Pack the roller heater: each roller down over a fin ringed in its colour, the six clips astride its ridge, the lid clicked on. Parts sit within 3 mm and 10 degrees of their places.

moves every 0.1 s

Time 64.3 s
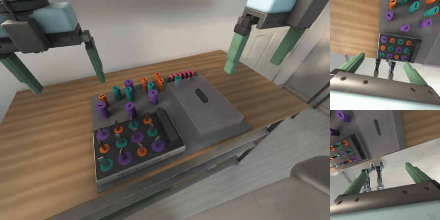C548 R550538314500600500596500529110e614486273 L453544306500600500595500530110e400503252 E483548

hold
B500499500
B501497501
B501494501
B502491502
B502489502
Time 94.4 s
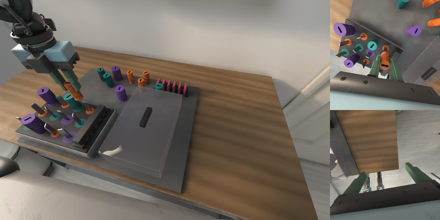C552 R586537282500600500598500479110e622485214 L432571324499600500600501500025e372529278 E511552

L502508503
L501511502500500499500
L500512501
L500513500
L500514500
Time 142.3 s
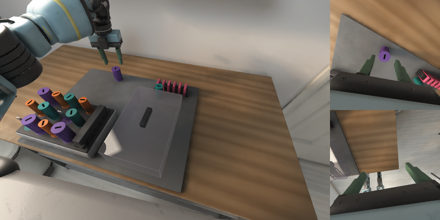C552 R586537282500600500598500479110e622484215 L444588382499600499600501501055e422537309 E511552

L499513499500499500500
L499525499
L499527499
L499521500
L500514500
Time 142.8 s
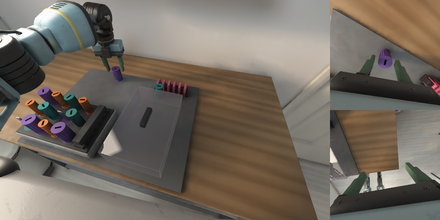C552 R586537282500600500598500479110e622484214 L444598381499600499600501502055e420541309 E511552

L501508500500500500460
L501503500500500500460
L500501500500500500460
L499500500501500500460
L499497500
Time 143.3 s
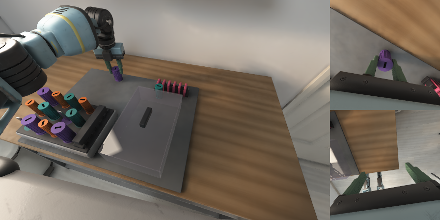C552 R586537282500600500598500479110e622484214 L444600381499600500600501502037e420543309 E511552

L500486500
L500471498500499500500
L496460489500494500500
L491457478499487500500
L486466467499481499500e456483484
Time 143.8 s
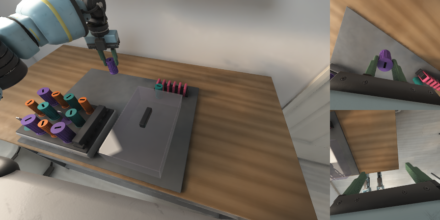C552 R586537282500600500598500479110e622484214 L442585377499600500599501511037e412535306 E511552

L483477460499478499500
L480483454499475500500
L479481450499473500500
L478480447499471500500
L478481446499471499500
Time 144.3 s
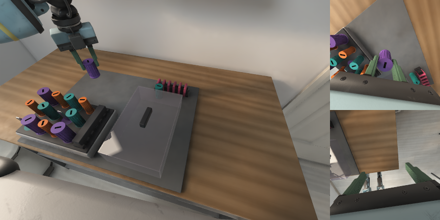C552 R586537282500600500598500479110e622484214 L432573353499600500584501555037e386532293 E511552

L478484445499471499500
L477489444499471500500e464500462
L477494445499471500500e467500460
L478499446499472500500
L481505454499475500500
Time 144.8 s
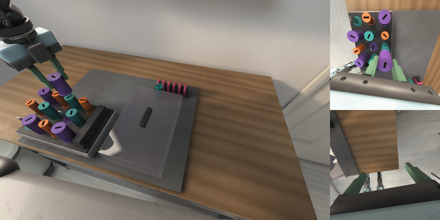C552 R586538282500600500598500479110e622485215 L420568324499600501545500589037e367533272 E511552

L487510467499481500500
L492510481499489500500
L497505493499495500500
hold
L500500500
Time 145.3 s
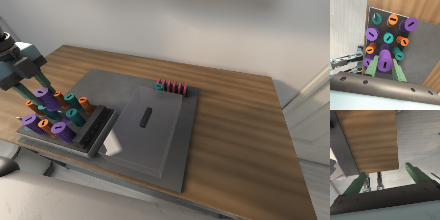C552 R586538282500600500598500479110e622485215 L416571315499600500527501596037e363535264 E511552

hold
L500504500
L500511500
L500516500
L500517500
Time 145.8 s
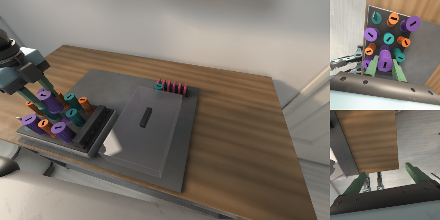C552 R586538282500600500598500479110e622485215 L416575314499600500527501596037e362536263 E511552

L501517500
L501520500
L501522500
L501523500
L501519500
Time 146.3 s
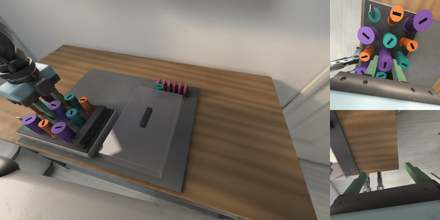C552 R586538282500600500598500479110e622485215 L416585315498600500527501596037e362538262 E511552

L501513500
L501506500
L501502500
hold
hold
L500500500
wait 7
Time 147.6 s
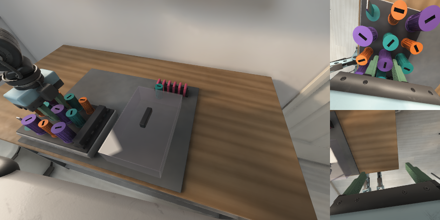C552 R586538282500600500598500479110e622485215 L416590314499600500527501596037e361539262 E511552

L500500500500500500511
hold
hold
hold
L500497500
L500485500
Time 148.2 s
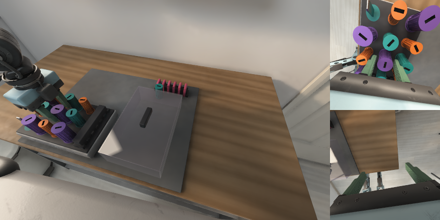C552 R586538282500600500598500479110e622485215 L416589314499600500527501596048e361539262 E511552

L504474502500501500500
L518471508500506500500
L533476515500512500500
L545488521499516500500
L551499524499518500500
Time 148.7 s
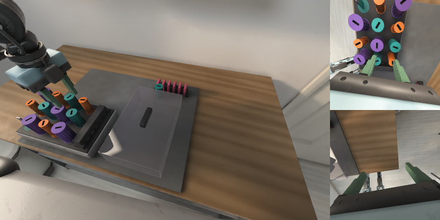C552 R586538282500600500598500479110e622484215 L428578320499600499541501591048e369536275 E511552

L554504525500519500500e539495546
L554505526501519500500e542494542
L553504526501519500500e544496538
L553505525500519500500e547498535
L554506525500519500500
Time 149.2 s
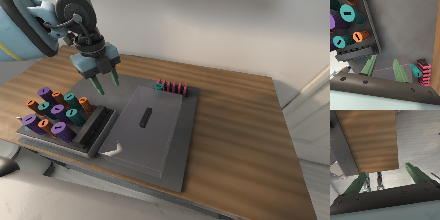C552 R586538282500600500598500479110e622485215 L455580333498600499568502573048e392534297 E511552

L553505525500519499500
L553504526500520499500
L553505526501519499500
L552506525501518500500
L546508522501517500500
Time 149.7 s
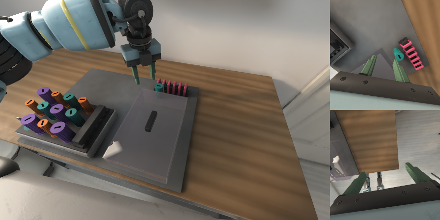C552 R586537282500600500598500479110e622484214 L486582347498600499591502542048e421534309 E511552

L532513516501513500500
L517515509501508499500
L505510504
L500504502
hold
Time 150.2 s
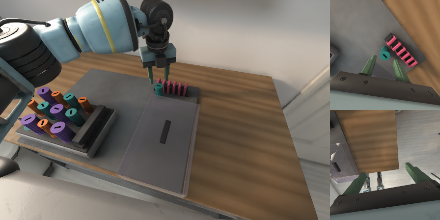C552 R586537282500600500598500479110e622484214 L495587352499600500596501529048e432537310 E511552

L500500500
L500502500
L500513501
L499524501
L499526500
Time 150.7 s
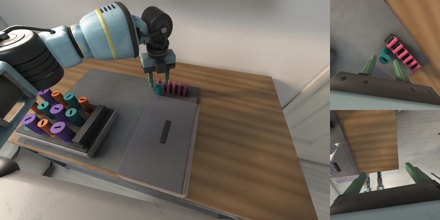C552 R586537282500600500598500479110e622484214 L495594352499600500596501529048e432539310 E511552

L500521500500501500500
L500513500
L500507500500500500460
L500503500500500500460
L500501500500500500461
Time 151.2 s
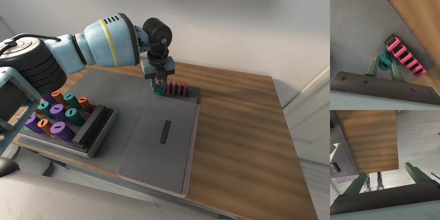C552 R586537282500600500598500479110e622484214 L495599352499600500596501528031e432543310 E511552

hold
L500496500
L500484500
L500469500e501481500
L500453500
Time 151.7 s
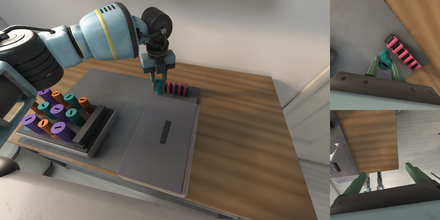C552 R586537282500600500598500479110e622484214 L495593352499600500596501529031e431539310 E511552

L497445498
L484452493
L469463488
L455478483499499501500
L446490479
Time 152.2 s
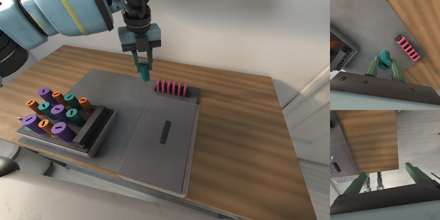C552 R586538282500600500598500479110e622485215 L480571347498600500596502529031e420529308 E511552

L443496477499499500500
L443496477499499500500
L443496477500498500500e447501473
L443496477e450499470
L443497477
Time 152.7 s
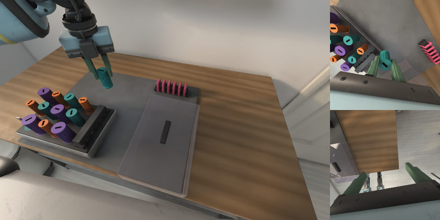C552 R586538282500600500598500479110e622485215 L450568334499600500595501531031e390530295 E511552

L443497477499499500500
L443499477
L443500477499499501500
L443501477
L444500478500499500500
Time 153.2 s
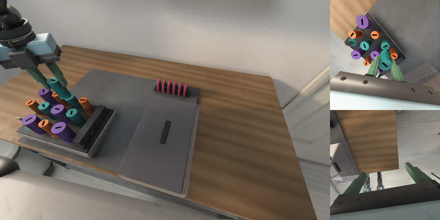C552 R586538282500600500598500479110e622485215 L420568322499600500594502533031e369534274 E511552

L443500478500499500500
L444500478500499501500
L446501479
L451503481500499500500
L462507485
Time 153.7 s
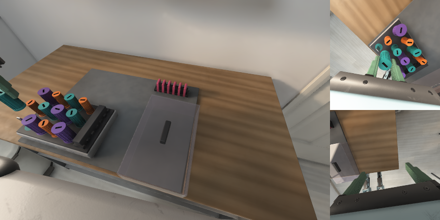C552 R586538282500600500598500479110e622485215 L391569310499600500594501535031e357538249 E511552

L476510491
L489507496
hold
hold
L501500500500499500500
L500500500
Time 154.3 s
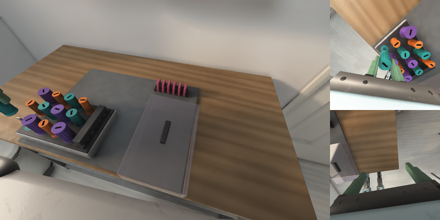C552 R586538282500600500598500479110e622485215 L387571309498600500594502535031e355539243 E511552

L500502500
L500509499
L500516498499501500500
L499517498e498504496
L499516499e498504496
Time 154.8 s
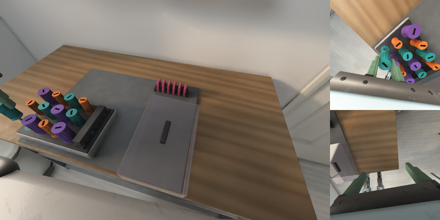C552 R586538282500600500598500479110e622485215 L387576308498600499594502534031e355539241 E511552

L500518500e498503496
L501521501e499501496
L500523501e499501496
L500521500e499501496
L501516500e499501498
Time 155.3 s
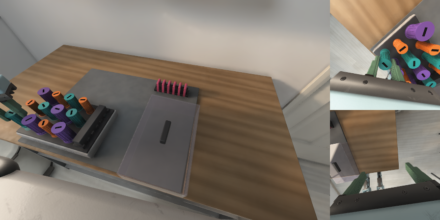C552 R586538282500600500598500479110e622485215 L387587308499600499594502535031e355540240 E511552

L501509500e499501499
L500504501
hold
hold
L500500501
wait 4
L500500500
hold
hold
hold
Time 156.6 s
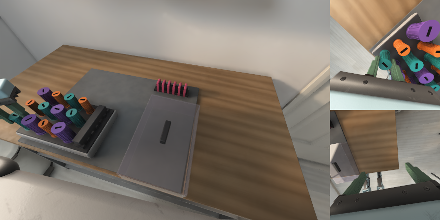C552 R586538282500600500598500479110e622484215 L387589308498600499594502534031e355540239 E511552

L500500500500500500510
hold
hold
hold
L500496500
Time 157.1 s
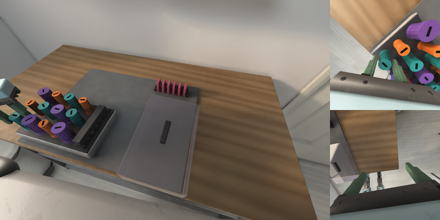C552 R586538282500600500598500479110e622484215 L387589308498600499594502534041e355540239 E511552

L500483501
L506472504500499500505
L521471511500495500500
L537477519500491500500
L549489525500488500500
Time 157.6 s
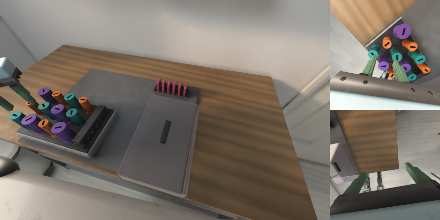C552 R586538282500600500598500479110e622484215 L398577314499600499590501543046e357539249 E511552

L554499528500486500500
L555503529500486500500
L556503529500486500500e527493552
L556503529500486499500e532492549
L555502529500486500500
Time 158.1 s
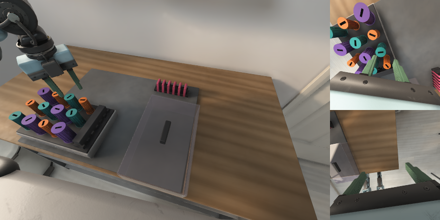C552 R586538282500600500598500479110e622485215 L428579330499600499576502565046e370536277 E511552

L556503529500486500500
L556503529501486500500
L555504529501486499500
L555504529501486499500e548495533
L555505529501486500500e552495530
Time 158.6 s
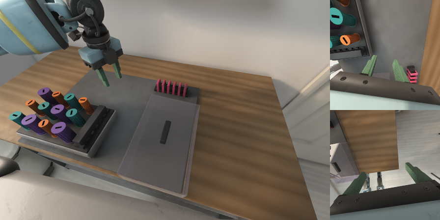C552 R586538282500600500598500479110e622485215 L458581345499600499556502583046e395534298 E511552

L555505529501486500500
L555505529501487500500
L555505529501487500500
L553508528501487500500
L546511526501487500500
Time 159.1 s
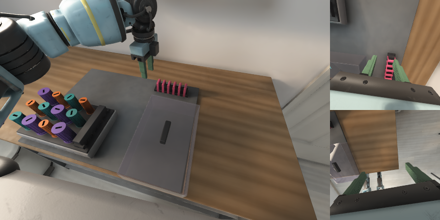C552 R586538282500600500598500479110e622485215 L487584360498600498534502594046e427535310 E511552

L533515519501490500500
L520515512501494499500
L507509506501497499500
hold
L499500501
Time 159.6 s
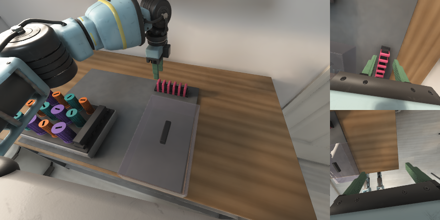C552 R586538282500600500598500479110e622485215 L494589365499600499526501597046e441537310 E511552

hold
hold
L500513500
L500525500500501500500
L500527500
L500521500
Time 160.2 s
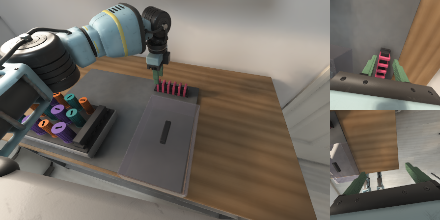C552 R586538282500600500598500479110e622485215 L494597365499600499527501596046e441541310 E511552

L500514500
L500508499500500500460
L500503500500500500460
L500501500500500500460
hold
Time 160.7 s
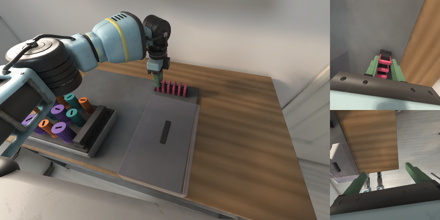C552 R586538282500600500598500479110e622485215 L494601364499600499527501596033e441543311 E511552

L500498501
L500489501
L500478500
L500468500
L499462499501501500500
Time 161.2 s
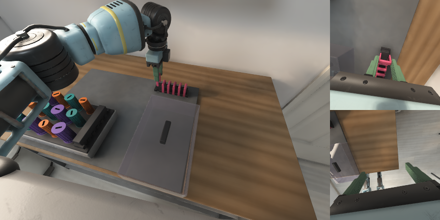C552 R586538282500600500598500479110e622485215 L494591365499600499527501596033e440539310 E511552

L493455491500509500500
L485453480499518500500
L474465469499523500500
L468481461499525500500
L463493455499528500500
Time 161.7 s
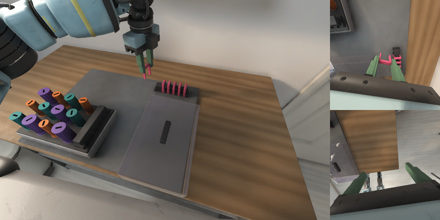C552 R586538282500600500598500479110e622485215 L483573350499600500560500580033e423531309 E511552

L461498451499529500500e443500485
L459501448499530501500e443501480
L459501448499530501500e447504477
L459502448498530500500e450505474
L459504448498530500500
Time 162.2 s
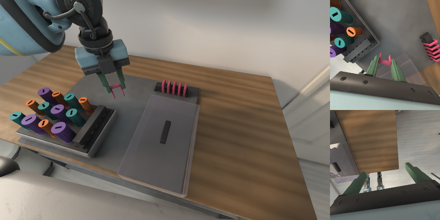C552 R586538282500600500598500479110e622485215 L462573323499600500593501537033e394532298 E511552

L459505449499530501500
L459506449499530501500
L459506449498530500500
L461507451498529500500
L470511462499523500500
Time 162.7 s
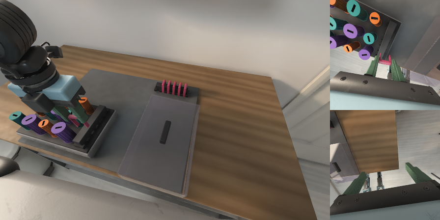C552 R586538282500600500598500479110e622485215 L441576297499600500599501485033e371536277 E511552

L481517475499516500500
L491515488499509501500
L497507496
hold
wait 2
L500501501
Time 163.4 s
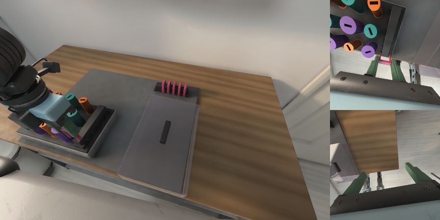C552 R586538282500600500598500479110e622485215 L437581293498600499596501474033e366538270 E511552

L501503502500500499500
L501504502
L501505501
L501505500
L500505499
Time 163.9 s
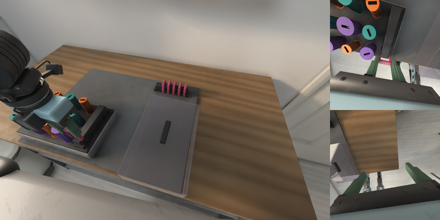C552 R586538282500600500598500479110e622485215 L438583293499600499597501474033e366539270 E511552

L500506500
L500506500
L500505500
L500505500
L500505500
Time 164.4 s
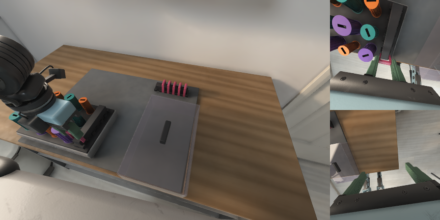C552 R586538282500600500598500479110e622485215 L438586293499600499596501474033e366540270 E511552

L500505500
L500505500
L500505500
L500505500
L500505500
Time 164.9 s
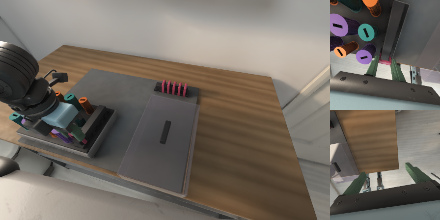C552 R586538282500600500598500479110e622485215 L438588293499600499596501474033e365540269 E511552

L500505500
L500505500e499498499
L500504500
hold
hold
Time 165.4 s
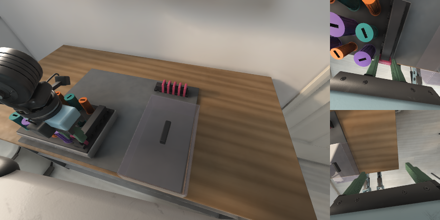C552 R586538282500600500598500479110e622485215 L438591293499600499596501474033e365540269 E511552

hold
L500500500500500500510
L500500500500500500506
hold
hold
L500495500
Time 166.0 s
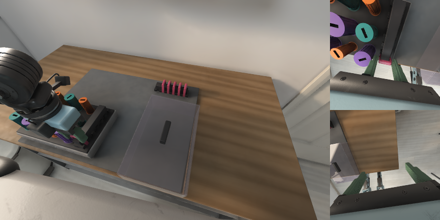C552 R586538282500600500598500479110e622485215 L438591293499600499596501474039e365540269 E511552

L500482500
L504471505500498500507
L516471518500489500500
L528478532500480500500
L537491541500475501500e536493545
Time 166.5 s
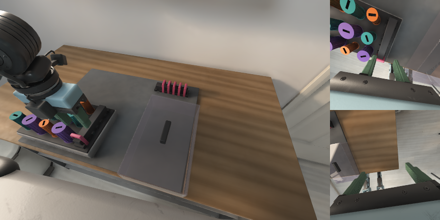C552 R586538282500600500598500479110e622485215 L444579301499600500599500489046e372537279 E511552

L541501545500472501500e540493543
L542504546500471500500
L542504547501470500500
L542505547501470500500
L543505548501470500500
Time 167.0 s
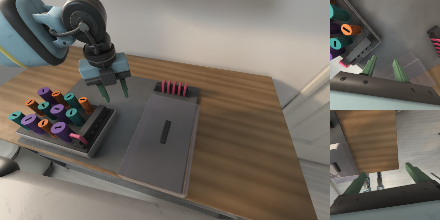C552 R586537282500600500598500479110e622484214 L466580325499600499591502541046e395535299 E511552

L542506548501471500500
L542506547501471500500e552497520
L542505548502470499500
L541505547502471499500
L537508542501474500500
